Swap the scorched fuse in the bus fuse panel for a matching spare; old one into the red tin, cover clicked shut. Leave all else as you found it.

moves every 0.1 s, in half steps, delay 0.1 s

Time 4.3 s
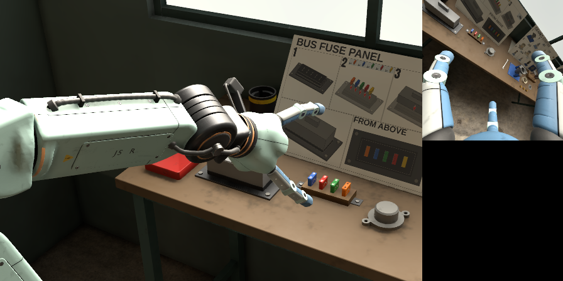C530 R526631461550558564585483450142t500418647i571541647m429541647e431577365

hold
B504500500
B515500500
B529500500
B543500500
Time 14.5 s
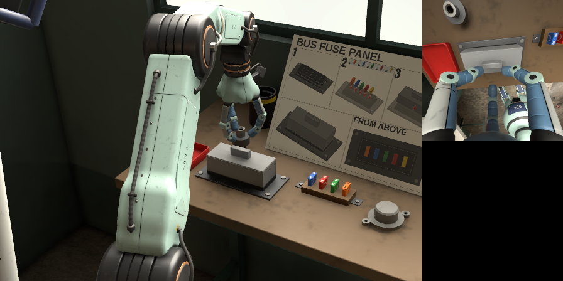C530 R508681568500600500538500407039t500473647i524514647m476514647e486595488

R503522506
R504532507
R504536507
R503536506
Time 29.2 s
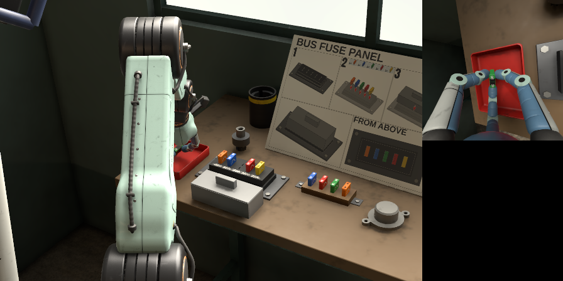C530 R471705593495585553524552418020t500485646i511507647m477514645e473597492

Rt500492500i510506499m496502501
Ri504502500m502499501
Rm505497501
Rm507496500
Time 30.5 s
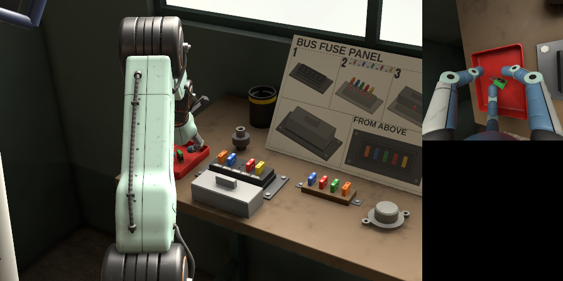C530 R471704593495585553524552418037t500474646i523513646m477513646e473597492

R506470497504502499500
R509452495507502499500
R517440492508502500500t500493500i505504500m494503500
R534434484507500496500t500488500i510506500m490506500
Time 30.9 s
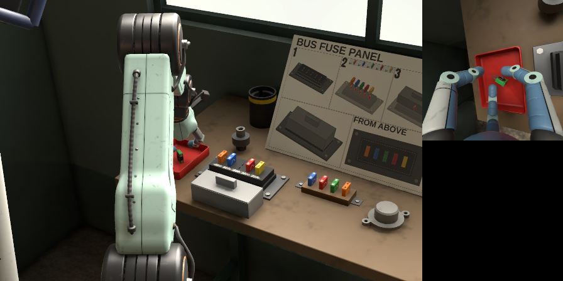C530 R472699592497583556523555420037t500474646i523513646m477513646e474594489

R554440473507498490500
R573462463503496486500
R586484459497494483500
R591498456495494480500
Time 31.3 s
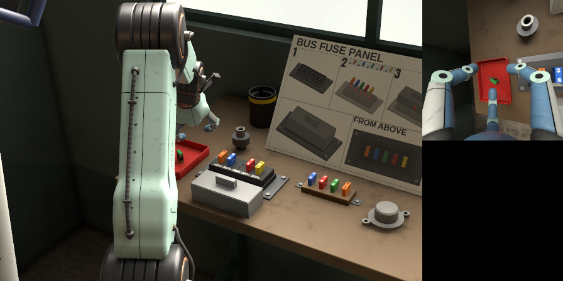C530 R483686587501580560528557423059t500462646i532518646m468519646e476587479

R590500455495494480500m499500500
R590500455493494481500
R593500455492496480500
R593502455492496480500
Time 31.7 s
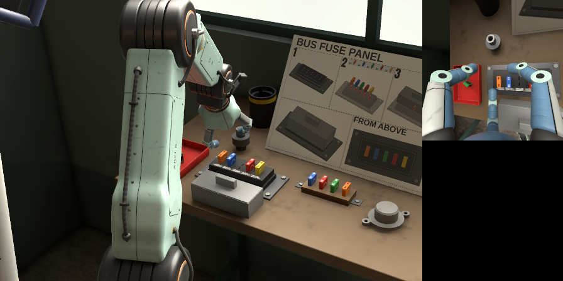C530 R502686577509582557540549423060t500462646i533519646m467519646e480584474

R591500456492496483500
R593500455488498487500
R593502455480498491500
R591502459473500498500
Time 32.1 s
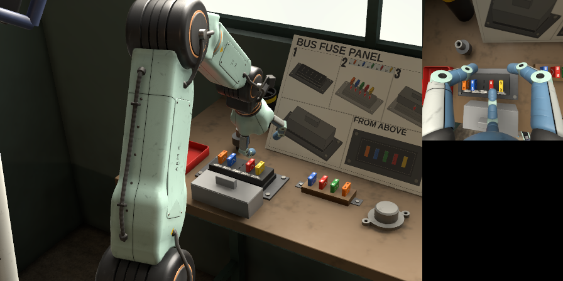C530 R522686567518584552547539421060t500462646i533519646m467519646e484583471

R590502461467502504500
R590502461466502508500
R587504461466500511500
R583508462466500514500
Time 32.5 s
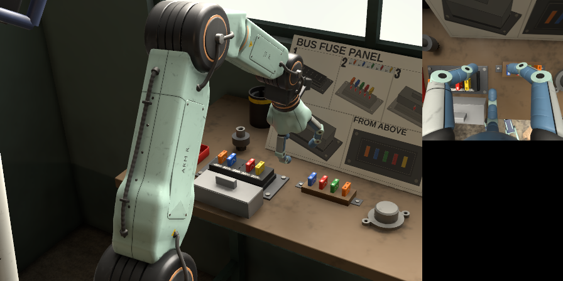C530 R539687559517592535547524415060t500462646i533519646m467519646e491586474

R577512467467502512500
R561524474471502514500
R541532482477500514500
R526530489484500510500
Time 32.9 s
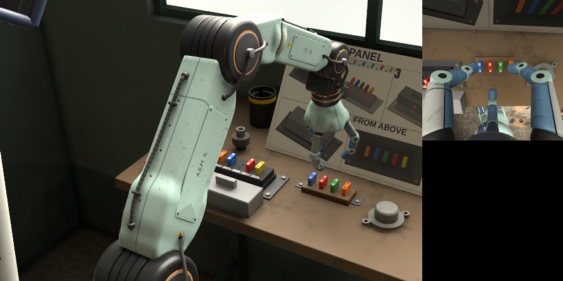C530 R558690549505599509545506411060t500462646i533519646m467519646e503596482

R516522493489500505500
R507512496
hold
R499500501
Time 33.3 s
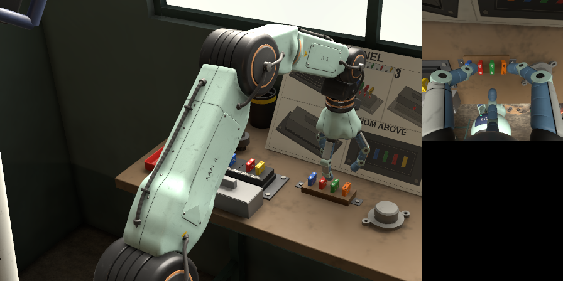C530 R562695547500600500545500411060t500462646i533519646m467519646e509603486

hold
hold
hold
R503512506
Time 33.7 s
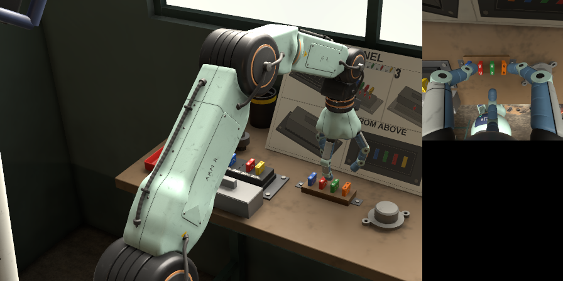C530 R562695548500600500545500411060t500462646i533519646m467519646e509603486

R504524510
R504534510
R501534507500498500500
R500532503
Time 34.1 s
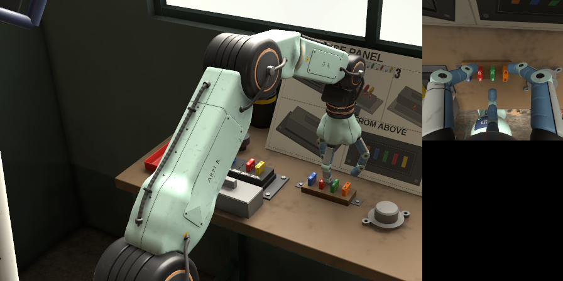C530 R562700549500600500546500411060t500462646i533519646m467519646e510605488

R500528500t500504500i496498500m504498500
R500516500
R500506500t500504500i496498500m504498500
Rt500504500i496498500m504498500
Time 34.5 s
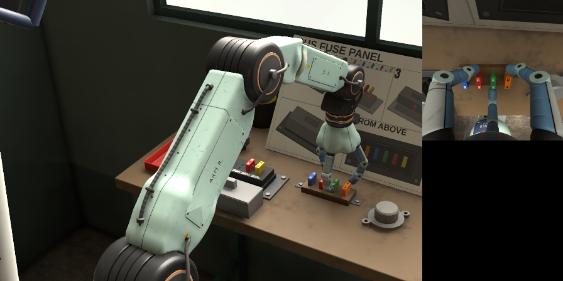C530 R562705550500600500546500411053t500465646i530517646m470517646e511608489

Rt500504500i496498500m504498500
Rt500504500i496498500m504498500
Rt500504500i496498500m504498500
Rt500504500i496498500m499500500
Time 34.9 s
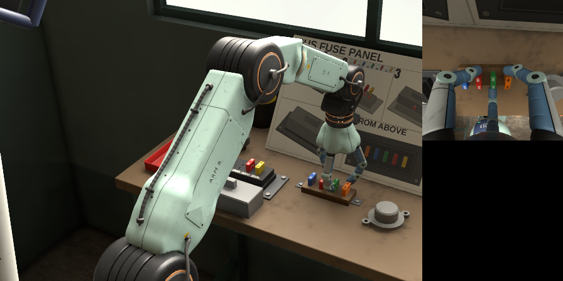C530 R562705550500600500546500411044t500470646i526515646m473516647e511608489

Rt500504500i496498500
Rt500504500i496497500
Rt500504500i496497500
R499502499t500504500i496497500
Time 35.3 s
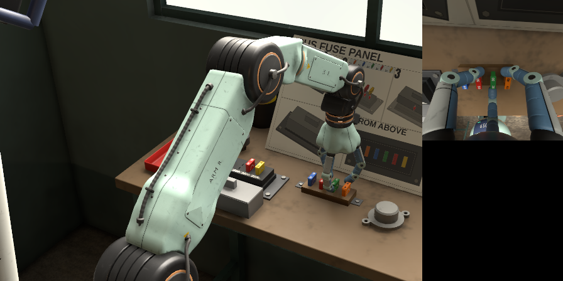C530 R562705550500600500546500411038t500475646i521512646m472516647e511608489

R499502496t500504500i496498500
R499500496t500504500i496498500
R499498496t500504500i496498500
Rt500504500i496498500
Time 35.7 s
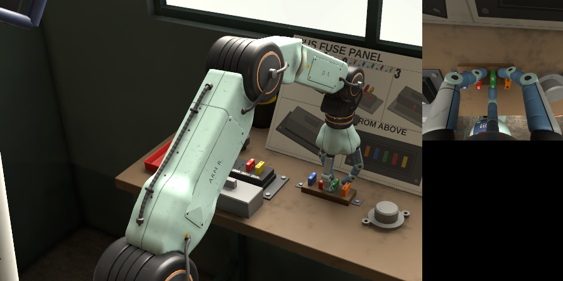C530 R562705549500600500546500411032t500480646i517510647m472516647e511607489

R499500499t500504500i496498500
R499500499t500504500i496498500
Rt500504500i496497500
Rt500504500i496497500
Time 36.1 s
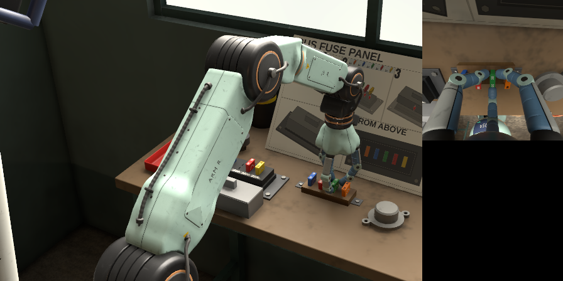C530 R562705548500600500546500411025t500485646i512507647m472516647e511607489

Rt500502500i498499500
Rt500503499i495497497m506497499
Rt500507496i490494493m511494496
Rt500510494i487491491m514492495
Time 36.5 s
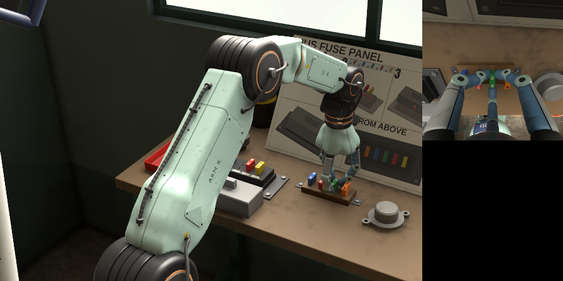C530 R562705548500600500546500411020t500487647i510507647m474515646e511607489

Rm511494496
Rt500505497i493494496m505497498
hold
R500498500
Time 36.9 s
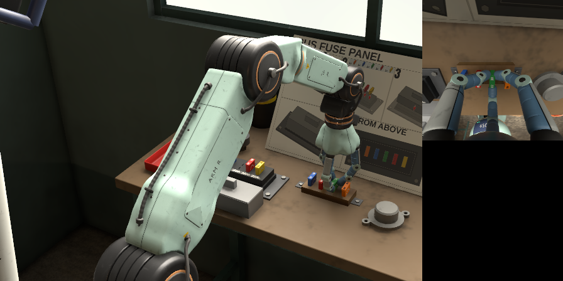C530 R562705548500600500546500411017t500488645i509506646m477513645e511607489

R500488500i493494496
R500476500
R500464500
R499452501
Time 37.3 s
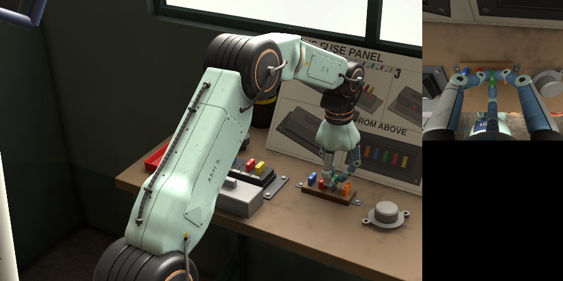C530 R562701548500600500546500411018t500487645i509506646m476513645e510606488

R493440504
R481432510
R453452520
R427476531
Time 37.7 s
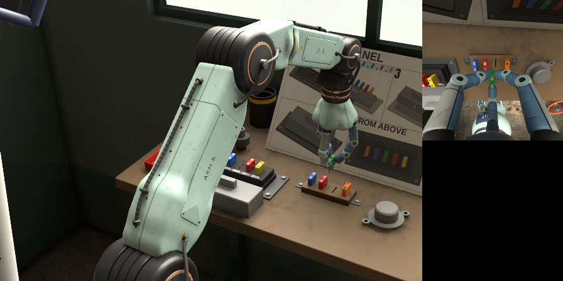C530 R559688550501600501546500411018t500487645i509506646m476513645e507601485

R413492537i494493496
R410498537
R413500537
R413500537
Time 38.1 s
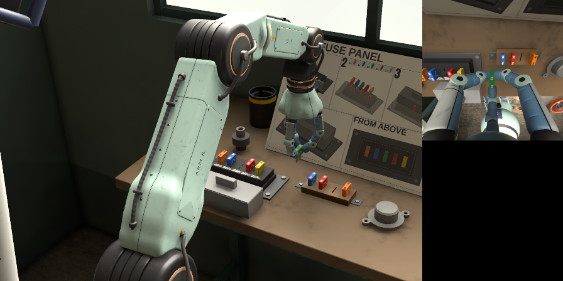C530 R540687558501600500546500411018t500487646i510505646m477513645e499598486

R410500537
R413500537
R420500535
R432502530
